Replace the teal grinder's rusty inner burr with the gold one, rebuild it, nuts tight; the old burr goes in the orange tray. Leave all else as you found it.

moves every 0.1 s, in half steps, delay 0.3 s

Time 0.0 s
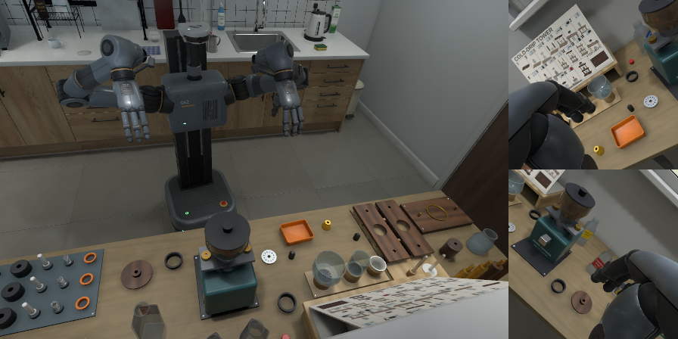C542 R425625436501600500540500408096t517487622i529606624m506607625r482607621e348632487 L536627457500600500461500592096t517513622i529394623m506393625r482393621e560628549

hold
R500498500 L500498500
R500492500e500492500 L500492500e500492500
R500484500e500484500 L500486500e500484500
R500478502e498478500 L500478500e500478500
R500472502e498472500 L500472502e500472500
R500466500e500464500 L500464502e500464500
R500458500e500460500 L500458500e500460500
R500452500e502456498 L500452500e498456498
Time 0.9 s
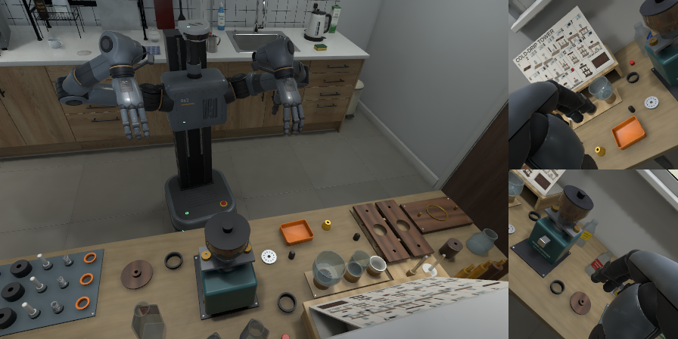C542 R425621436501600500540500408096t517487622i529606624m506607625r482607621e348627487 L536623457500600500461500592096t517513622i529394623m506393625r482393621e560623549

R500446500e505456495 L498448500e497454496
R500450500e504456497 L498450500e498454498
R500458500e500458500 L500456500e500458500
R500458500e500458500 L500458500e500458500
R500458500e500458500 L500458500e500458500
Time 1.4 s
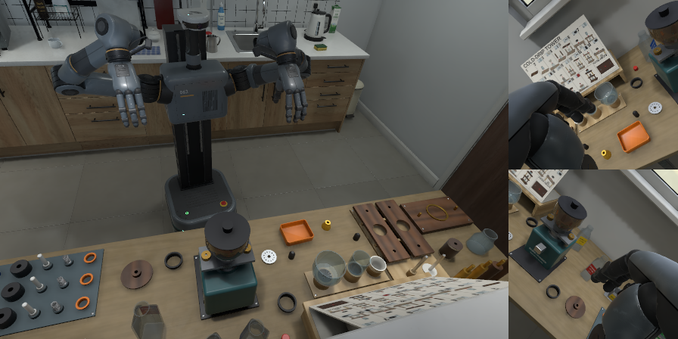C542 R425608436501600500540500408096t517487622i529606624m506607625r482607621e349615487 L536611457500600500461500592096t517513622i529394623m506393625r482393621e559611549

R500458500e500458500 L500458500e500458500
R500462502e498460502 L500462502e502460502
R500460502e498460502 L500460502e500460502
R500460500e500460500 L500460500e500460500
R498460500e500460500 L500460500e500460500
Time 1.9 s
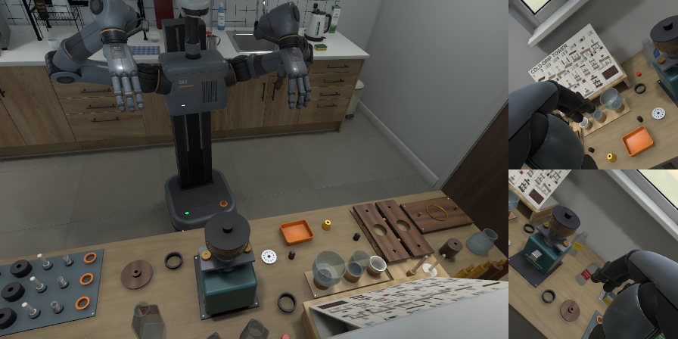C542 R425597436501600500540500408096t517487622i529606624m506607625r482607621e349604487 L536599457500600500461500592096t517513622i529394623m506393625r482393621e560600549

R500458500e500460500 L500458500e500460500
R500458500e500460500 L500458500e500460500
R500460500e500460500 L500460500e500460500
R500462500e498460500 L500462500e500460500
R500462500e498460500 L500462500e502460502
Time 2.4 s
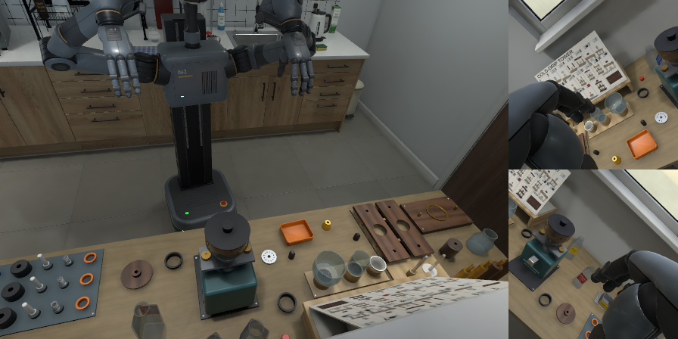C542 R425586436501600500540500408096t517487622i529606624m506607625r482607621e349593487 L536588457500600500461500592096t517513622i529394623m506393625r482393621e559589549

R500458500e498458500 L500458500e500458502
R500454500e502456500 L500454500e500456500
R500456502e500458500 L500456502e500458500
R500456502e500458500 L500458502e500458500
R500460500e498458502 L500460500e500460500
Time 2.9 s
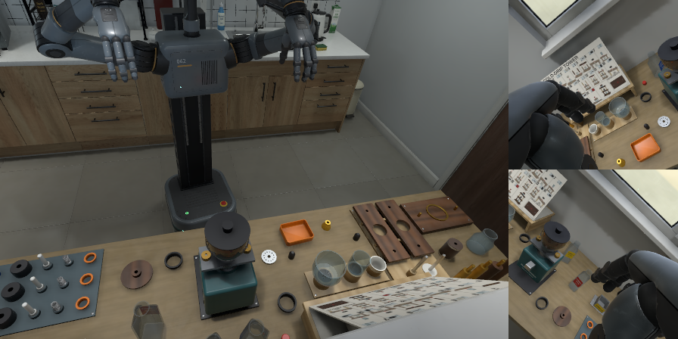C542 R425575436501600500540500408096t517487622i529606624m506607625r482607621e349582487 L537577457500600500461500592096t517513622i529394623m506393625r482393621e560577549

R500460500e500460500 L500458500e500458500
R500458500e500460500 L498458500e500458500
R500460500e500460500 L498460500e500460500
R500460500e498460500 L500462500e500462500
R500458500e500460500 L500458500e500460500
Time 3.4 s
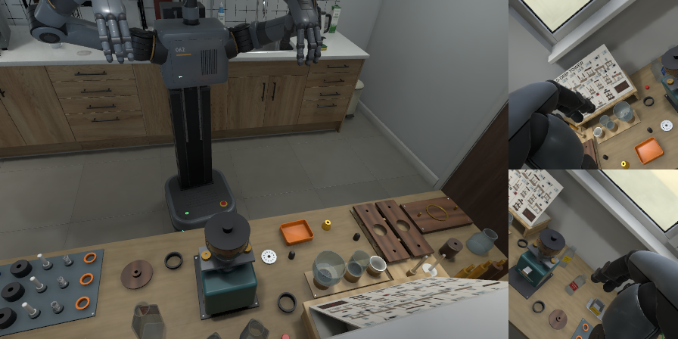C542 R425563436501600500540500408096t517487622i529606624m506607625r482607621e349570487 L536565457500600500461500592096t517513622i529394623m506393625r482393621e560566549

R500458500e500460500 L500458500e500458500
R500460502e498460500 L500460500e500460500
R500462502e498460502 L500460502e502460502
R500460500e498458502 L500460502e500460502
R500460500e500460500 L500460500e500460500
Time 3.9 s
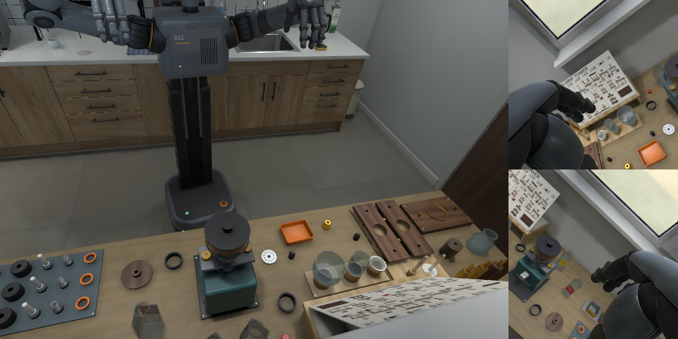C542 R425552436501600500540500408096t517487622i529606624m506607625r482607621e349559487 L536554457500600500461500592096t517513622i529394623m506393625r482393621e560555549

R498460500e500460500 L500460500e500460500
R500462500e498460502 L500462500e500460502
R500466500e496462503 L500468500e503464504
R500474500e495466505 L500474500e505468503
R500482500e496476503 L500482500e502478502
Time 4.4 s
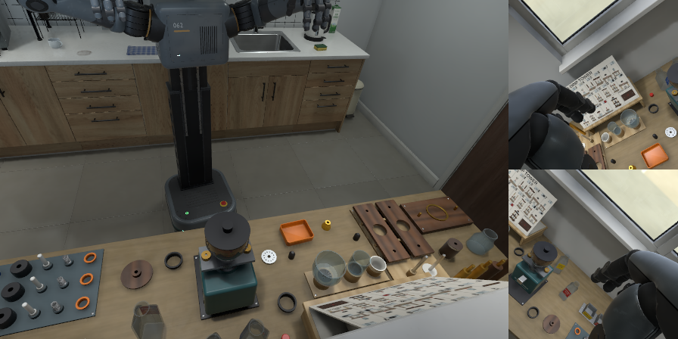C542 R425541436501600500540500408096t517487622i529606624m506607625r482607621e349548487 L536543457500600500461500592096t517513622i529394623m506393625r482393621e560544549

R500490502e498488500 L500490500e500488500
R500496500
hold
L500498500
hold
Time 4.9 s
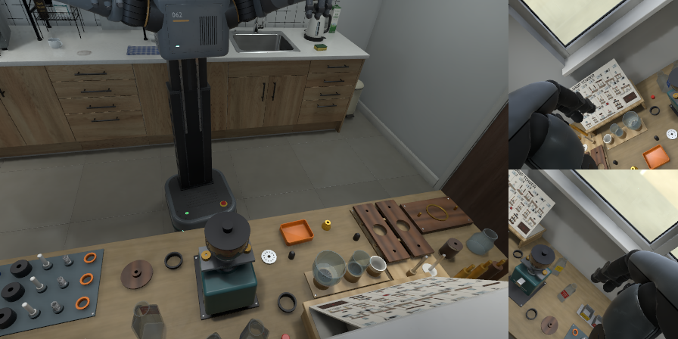C542 R425536436501600500540500408096t517487622i529606624m506607625r482607621e348543488 L536538457500600500461500592096t517513622i529394623m506393625r482393621e560539549

hold
B500500497
B500500486
B500500468
R496500499 B500500454
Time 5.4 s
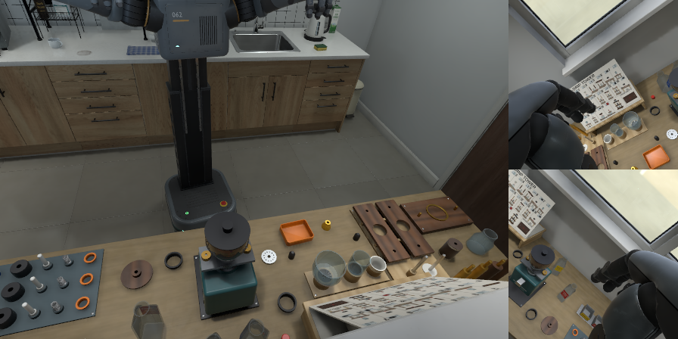C542 R425536436501600500539500408096t517487622i529606624m506607625r482607621e348543488 L536538457500600500461500592096t517513622i529394623m506393625r482393621e560539549

R490500500 L491498497 B500500451
B500500463
B500500483
R509498503 L509500505 B505500499
B515500504
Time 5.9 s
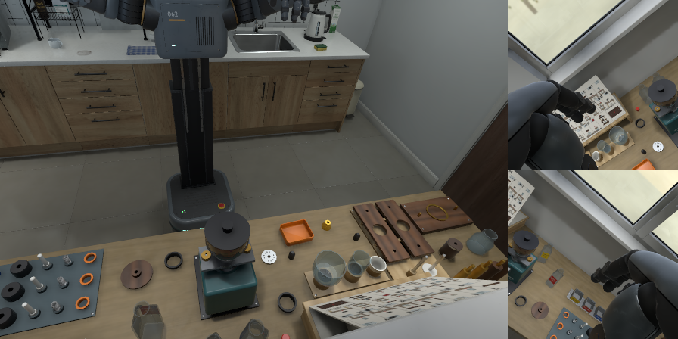C542 R404536440501600500526500403096t517487622i529606623m506607625r482607621e336543502 L517538444500600501475500597096t517513622i529394623m506393625r482393621e555539532

B526500503
R506504485 B536500501
B545500500
B552500499
B557500499
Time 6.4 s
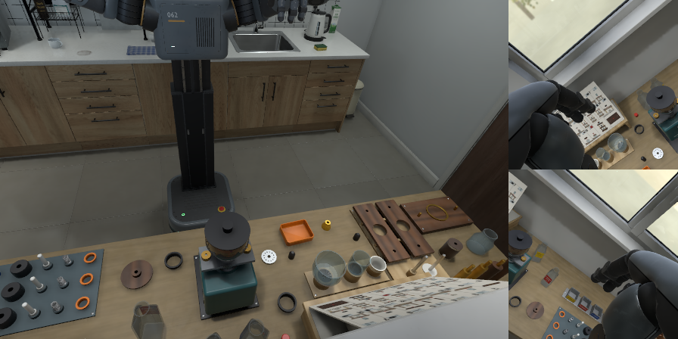C542 R409535432501600499526499403096t517487622i529606623m506607625r482607621e339543492 L522538436500600500475500597096t517513622i529394623m506393625r482393621e558539522

B560500499
B561500499
B560500500
B556500500
B550500500
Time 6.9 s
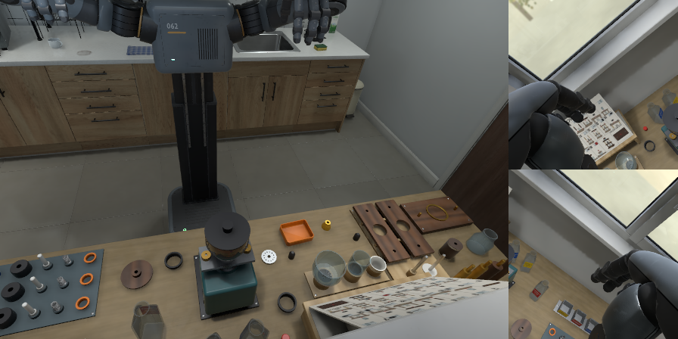C542 R415536400501600500526500403096t517487622i529606623m506607625r482607621e347543462 L529538405500600500475500597096t517513622i529394623m506393625r482393621e566539492

B543500499
B534500499
B524500500
B513500500
hold
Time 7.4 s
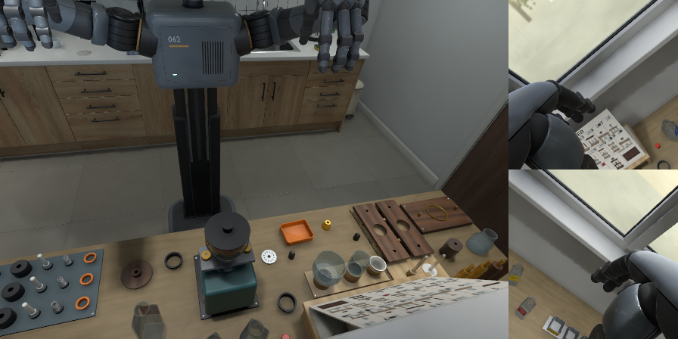C542 R422536374501600500525500403096t517487622i529606623m506607625r482607621e353543437 L535539378500600501475499597096t517513622i529394623m506393625r482393621e572539467

hold
hold
hold
hold
hold
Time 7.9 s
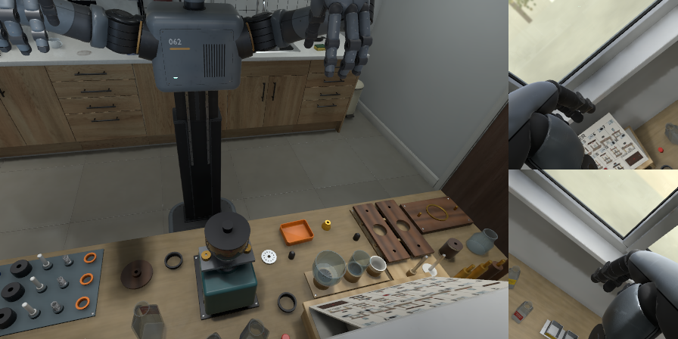C542 R422536373501600500525500403096t517487622i529606623m506607625r482607621e354543434 L535538377500600500475500597096t517513622i529394623m506393625r482393621e573539464

hold
Lr501508501
Lr503537497
Lr505562472
Lr504554453
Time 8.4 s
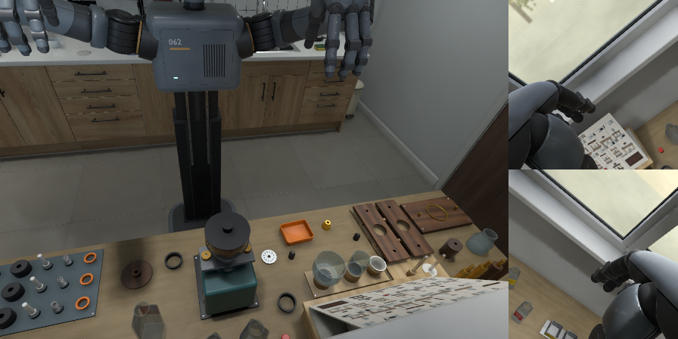C542 R423536372501600500525500403096t517487622i529606623m506607625r482607621e354543434 L536538376500600501475500597096t517513622i529394623m506393625r482395621e573539464

Lr501527452
hold
Lr500500490
Lr500500497
hold
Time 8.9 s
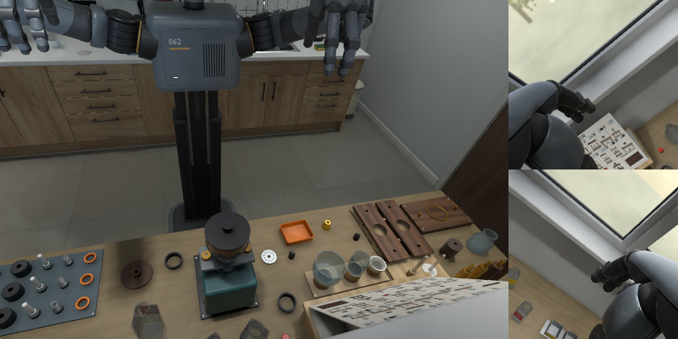C542 R423536372501600500525500403096t517487622i529606623m506607625r482607621e354543434 L536538376500600500475500597096t517513622i529394623m506393625r487460570e573539464

Rr501492501 Lr500500499
Rr503463497
Rr505438472
Rr504447451
Rr502473455
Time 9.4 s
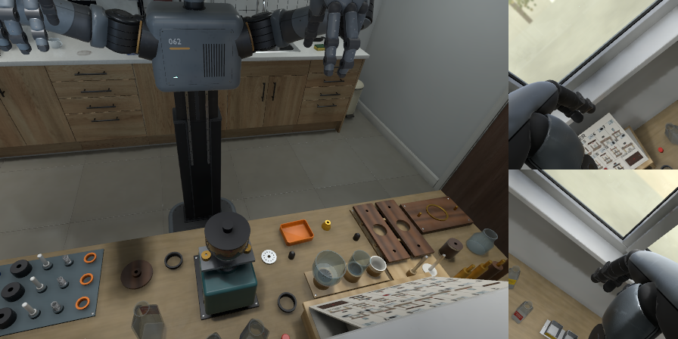C542 R423536372501600500525500403096t517487622i529606623m506607625r483593622e354543434 L536538376500600500475500597096t517513622i529394623m506393625r487460567e573539464

Rr500494476
hold
Rr500500495
R506514497502500498500t500505502i499495501m500494500r500501496 L498512498500500502500t500495502i499505501m500506500
R519538493503502493500t500511502i499489501m500489500 L497536496499498506500t500489502i499511501m500511500
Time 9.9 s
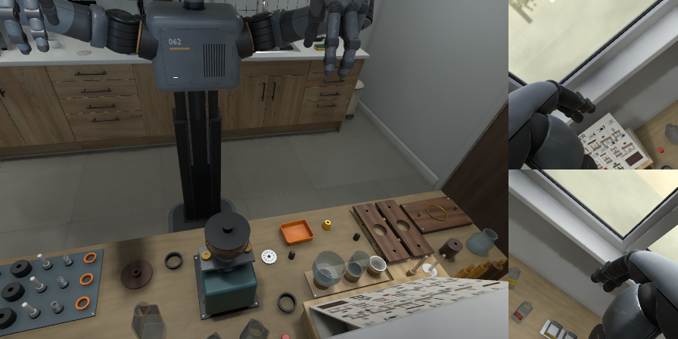C542 R423536372501600500525500403096t517487622i529606623m506607625r487540571e354543434 L536538376500600500475500597096t517513622i529394623m506393625r487460567e573539464

R530564487502502489500t500511502i499489501m500488500 L495562495498498512500t500489502i499511501m500512500
R540584484504502485500t500510500i499490500m500489500 L495580493497496517500t500490500i499510500m500511500
R544594483505502483500t500503500i500495500m500495500 L493590493495496517500t500497500i500505500m500505500
R544596483505502481500t500503500i500497500m500496500 L493594491495496517500t500497500i500503500m500504500
R544596483505502481500t500503500i500499500r500500499 L491596491497496519500t500497500i500501500e523532529
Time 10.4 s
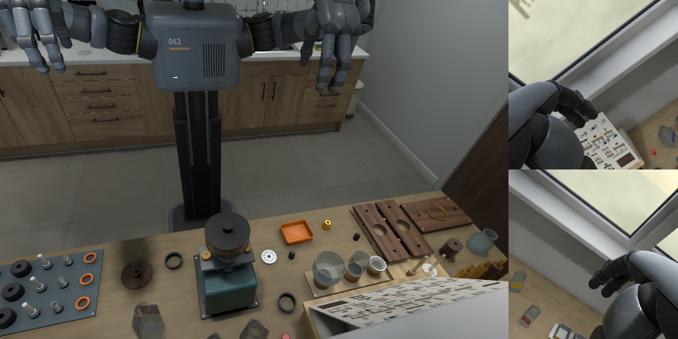C542 R429548370508600502524500403078t517499624i528593625m506594625r487541567e352545436 L534550375492600499473499596078t517501624i528407625m506406625r487460567e577544467

R544596483505504483500t500514500i500494500m500493499r500500497 L491594491497496519500t500486500i500506500m500507499r500500498
R544596483505504483500t500502500i500499500m500499500r500500499 L491594491495496519500t500498500i500501500m500501500r500500499
R546598483505502481500i500501500m500501500r500500501 L493596491495496519500i500499500m500499500r500500501
R546596483505502481500e501526484 L493596491497496519500r500500501
R544596483503504483500e506532477 L491596493497496517500
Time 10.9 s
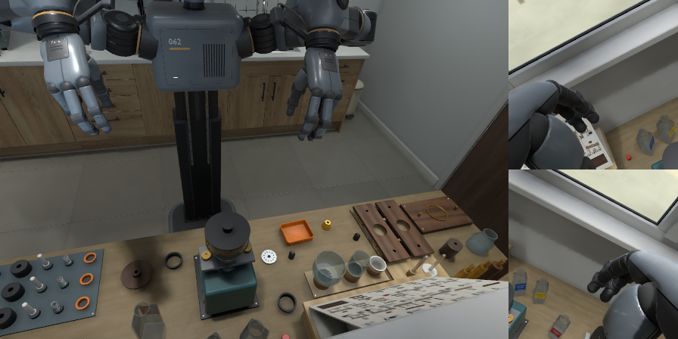C542 R441575365524597508522502402062t517509624i527587625m506587624r487541565e350551435 L531576373476597494470498595062t517491624i527413625m506413624r487460566e583554474

R544596483503504483500e510538472 L491596493497496517500
R544598483505504483500 L491596491495498519500
R544596481505502481500 L491596491495496519500
R546596481505502481500 L493596491497496517500
R546596483503504483500 L493596491497496517500
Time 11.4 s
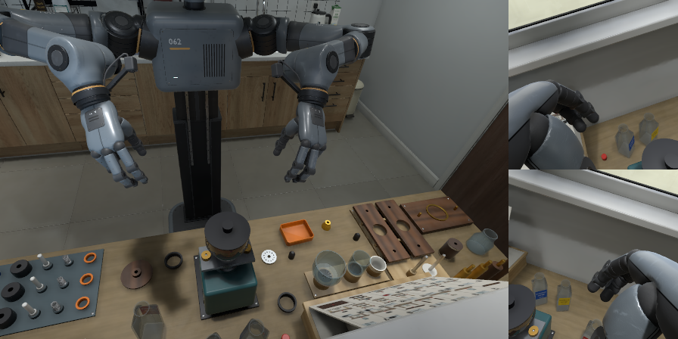C542 R454601361540591512520504402069t517504624i527590625m506590624r487541567e353561428 L528602370460591490467496594069t517496624i527410625m506410624r487460567e586565478

R544598483503504483500 L491596491495496519500e498550500
R544598483505504483500 L491596493495496519500e496554501
R544594481505504483500 L491592493495496517500e494558501
R538586484504504485500 L493584495496496515500
R530566487502504488500 L495564495498496512500
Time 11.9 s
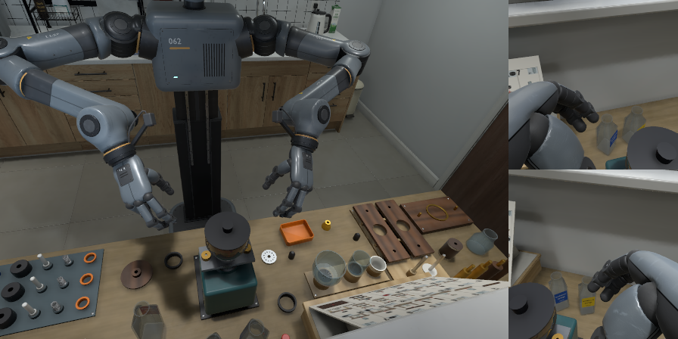C542 R467627356554583516518506402069t517504624i527590625m506590624r487541567e359579420 L525628368445582485465494593069t517496624i527410625m506410624r487460567e586579478

R519542491501502492500 L496538499499498508500
L498514500
R500502500
hold
hold
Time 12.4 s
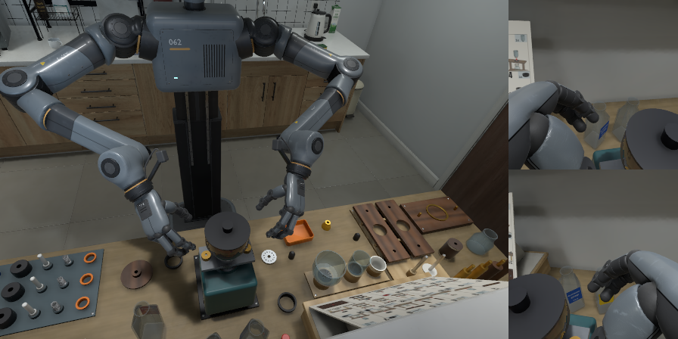C542 R475642353562577517517508402069t517504624i527590625m506590624r487541567e365592419 L523642367438577482463492593069t517496624i527410625m506410624r487460567e584589478

L500500500
R502504500 L496504499
R518518501 L479520493498500500500
R537534502 L462538488
R545534503500502500500e535534488 L455542485
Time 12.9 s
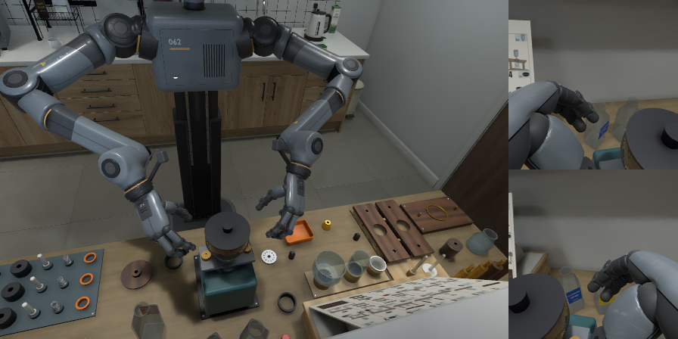C542 R475642353562577516517507402069t517504624i527590625m506590624r487541567e365593419 L523643367438577482463492593069t517496624i527410625m506410624r487460567e584589478

R545524505 L455534485
R537510506 L460516488
R525504506 L471506494
R513500506 L484500499
R507498505
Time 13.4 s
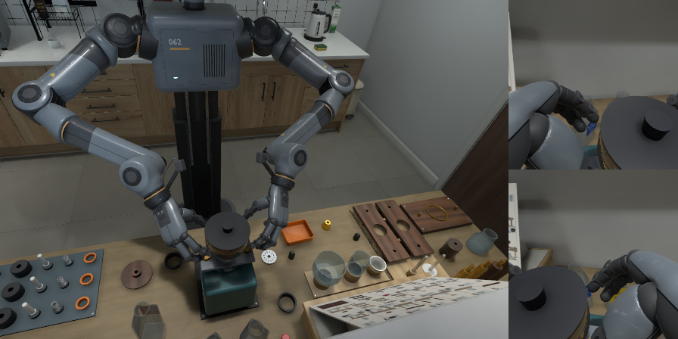C542 R485649354562577516516508402070t517504624i527590625m506590624r487541567e373601416 L512651363438576482464493593069t517496624i527410625m506410624r487460567e578600472

Rt502501500 Lt502499500i500502500
Ri500498500
R505494503 L494496501
R505476503t503502500 L494478501t503498500i500503500
R503458508i500497500 L493458505
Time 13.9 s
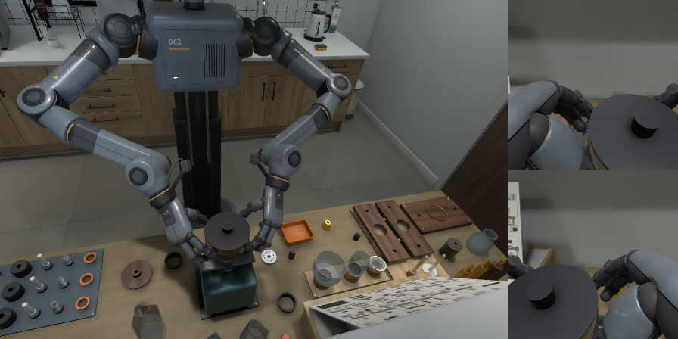C542 R486650355562577516516507402072t515502623i528591625m506590624r487541567e374601416 L511651363438577481463493593072t515498623i528409624m506410624r487460567e577601472

R497458533 L487456532e517476516
R488470565 L477468562t504497500e522484537
R480484592t504503500 L470486590i500504501e520498551
R476500605 L466502603e516510562
R476522605t504503501i500497501 L468524602t504497501e510520565
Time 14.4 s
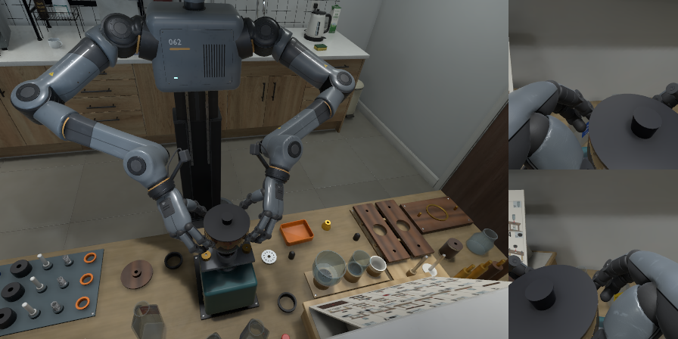C542 R485643361562577516516507402072t515502623i528591624m506590624r487541567e369598418 L509644369439577481463493593071t516498623i528409624m506410624r487460567e581597476

R479542598t504504501 L469544596e502530564
R484560590i500496501 L471564586i500505500e494540562
R487572581 L474574577e487544559
R487584571t504504501 L476584567t504496501
R491592558 L478592556
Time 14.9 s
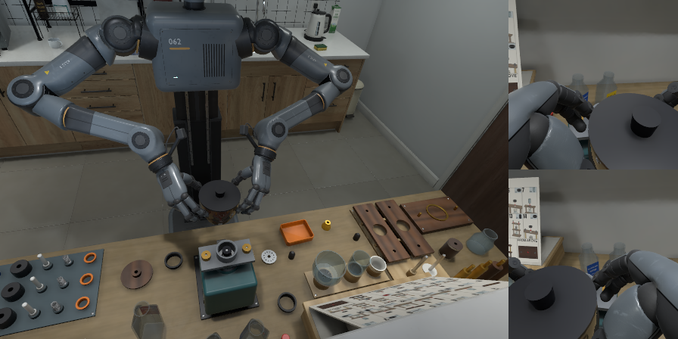C542 R477651386562577515516507402071t516503623i528591625m506590624r487541567e358604431 L502653394439577481463493593071t516498623i528409625m506410624r487460567e582603493

R494600541i500495500e508554553 L484600539
R500604526t504505501e519554546 L487604522t504495501
R504608514500500498500t502505500i500498500m500498500r500500499e529556540 L491608507
R505606505t501507500m500496500r500500497 L492604501i499505500
R505586505 L492586501t503497500m500501500
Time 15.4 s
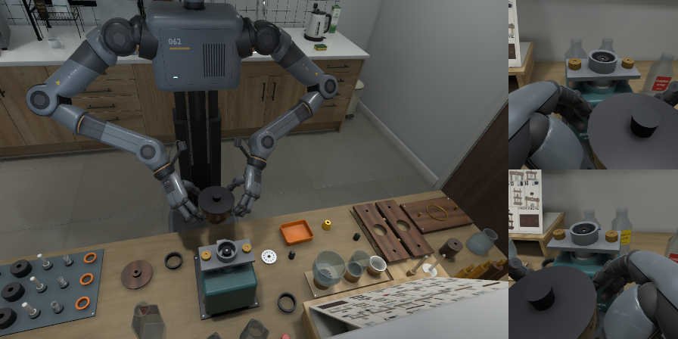C542 R474676399561577516516507402071t516503624i528591625m506590624r487541567e358618446 L499678407439577481463493593071t516498624i528409624m506410624r487460567e574617505

R505562505r500500497 L492562503500500500500t501494500m500503500r500500499e466532505
R505532505t503504501r500500497 L494532503t501489500i499507501m500506500r500500497
R507510503r500500497 L494510501t501488501
Rt503502500i500497500m500501500r500500497 Lt502493501i499506501m500502500r500500497
Rt503501500m500502500r500501498 Lt503497500i499506500m500499500r500500497
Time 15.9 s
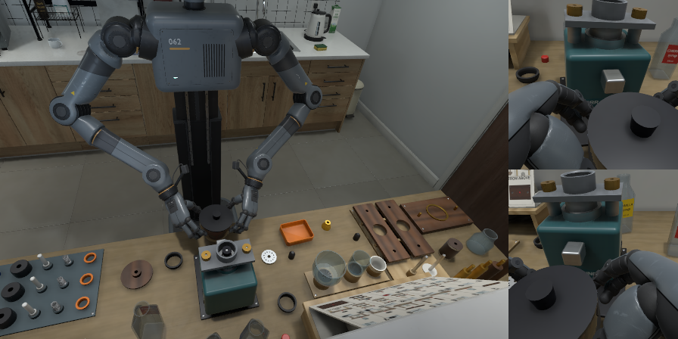C542 R474696399562577516516507402068t515505623i528593625m506586624r487541563e365628453 L498698407439577481463493593069t515496624i528409624m506413624r487460566e565628508

R505500503502498498500t503500500i499498500r500501500 Lt504500500i499505500m500497500r500500497
R505500503501498496500r500500502 L494496499500502500500t504500500m500497500
R504500501503500495500m500501500 L494496499502502498500t504499500i499503500r500499499
R504502501503500493500r500499502 L494494501501502496500t503499500m500498500r500499500
R505502503503498493500t502501500r500500502 L494494501501502496500r500500502
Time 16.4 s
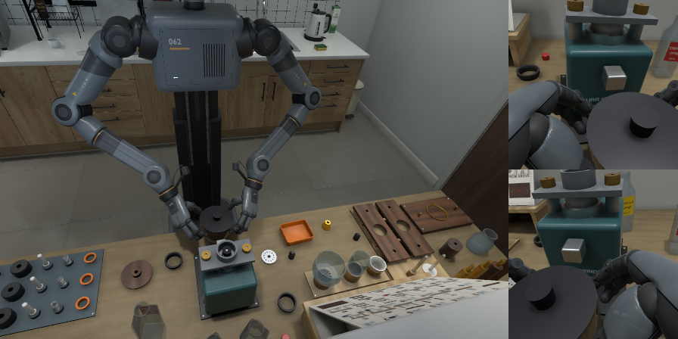C542 R474697399563576516516507402070t515503623i528592624m506588624r487541561e365628454 L499698407439577481463493593070t515497623i528409624m506413624r487460561e565628508

R505502503503500493500m500501500r500500502 L494496499503500495500
R504502501503500493500t502501500 L494496499503500495500t502499500r500500502
R505506503i500499500 L494500501t502499501
R507510503501500496500 L496508501500502498500r500500501
R507514503 L496512501r500500501
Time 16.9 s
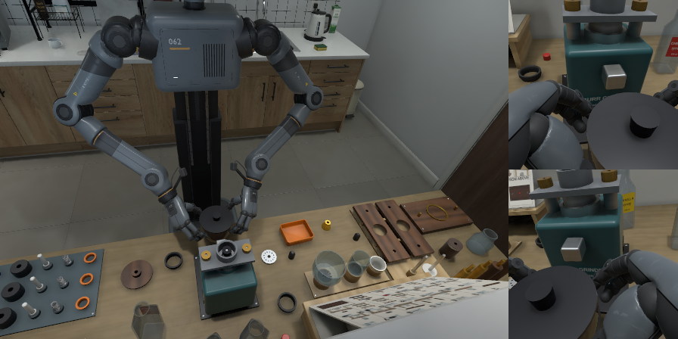C542 R474698399566573518516509402071t515503623i528592624m506589624r487541564e366629455 L499698407443580483462492592071t515498623i528409624m506412624r487459563e566626505

R505514503i500499501r500500501 L494514501t503498500
R504508501 L494508499t503494501i499504501m500502500
R504502501 Lt503490501i499506501m500504500r500500498
Lr500500497
Rt503502501 Lt503493500m500502500
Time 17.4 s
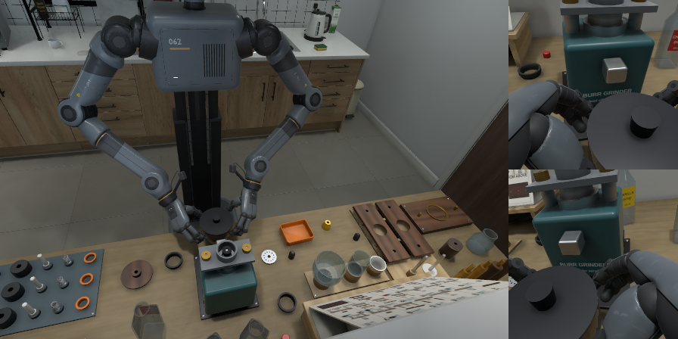C542 R474701399567572518516510402073t515502623i528594625m506589624r487541565e367631457 L499701407444581484463493593071t515498624i528409624m506412624r487459564e565628505

R502500502500498500500t502502501 L498500500t503495500i499505500
R485496496t501501500i500499500 L515496506t501499500i500502500m500499500r500500501
R466488491t499499500i500501500 L534488509t500501500i500499500
R456464489t499497499i500503500m500503500 L544466511t499503500i500497500m500497500r500500502
R458440488t500495500m500505500r500500501 L542442512t500505500i500496500m500491500r500500503e552442506
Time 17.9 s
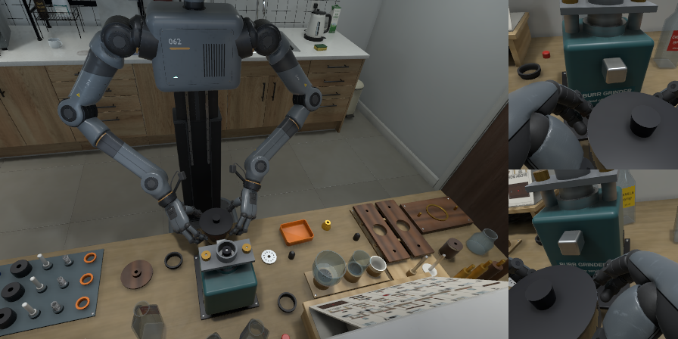C542 R473701399567572519517509402072t516503624i528593625m506589624r487541565e366630457 L500701407444581484463493593066t516495624i527410625m506415624r487459561e566627506

R469418485497500507500t501497500i500501500e451430457 L541422506501500496500t501503500m500492500r500500503
R487408480496498513500i500498500 L542410497502502489500t501502500r500500503
R506420475493496521500 L550414484505504481500
R519438469491494530500t501501500r500499501 L560422470506506473500
R525448468489492534500 L565428465507508468500
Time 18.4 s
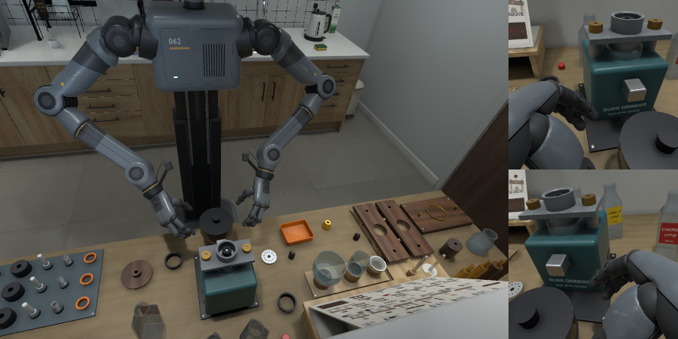C542 R464684395564575517517508402079t516499623i528595625m506594624r487541566e355615448 L511684409446583484463494593076t516500624i528407625m506406624r487459565e579611506

R527448467487492534500 L567430463509508466500
R525448468487492534500 L565430465509508464500
R526450470489492534500e544468430 L563430466507508465500
R527452465489494534500 L563432466507506465500
R532452459487494534500 L561434466507506467500
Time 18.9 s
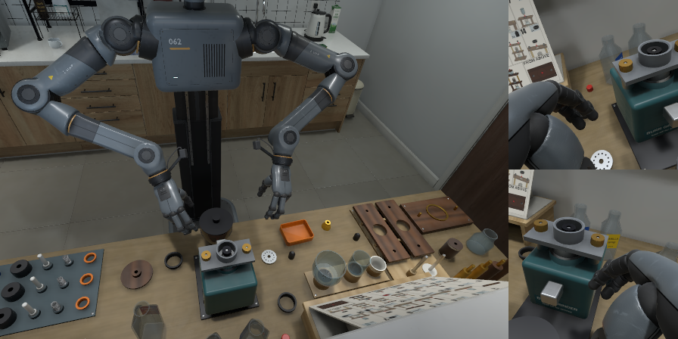C542 R470669386538592511521503402078t517500623i528594625m506594624r487540567e361604428 L530665401472596493468497595077t516500624i528407625m506406624r487459566e587589496

R537460439489494530500 L552446471506506473500
R542472420492496526500 L537462480503504481500
R542488410494498515500e570488457 L521480491502502489500
R539500411e560492468 L506494497
R527508427e546498481
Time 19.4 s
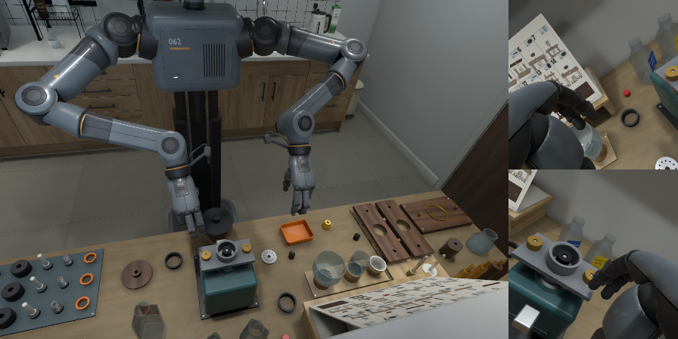C542 R478658372509600503526501403078t517500623i528594625m506594624r487540567e378598412 L545650394498600499473500596077t516500624i528407625m506406624r487459566e589578491

R518506447
R509504470
hold
hold
R498500502500500500500
